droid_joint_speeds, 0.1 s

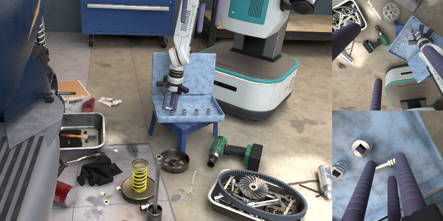R joints 115 -18 6 92 -1 -24 -21, 582 -97 149, 4 -7 -100, 78 -62 7, 40. L joints 135 -6 15 54 23 -97 46, 729 85 589, 0 0 -100, 0 -100 0, 116. Torso joints 167. Camera 1700 626 862, -73 -48 -48, -59 81 7

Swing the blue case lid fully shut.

[0.00, 0.00, 0.00, 0.00, 0.00, 0.00, 0.00, 0.65, 0.00, 0.00, 0.00, 0.00, 0.00, 0.00, 0.00, 0.00, 0.000]
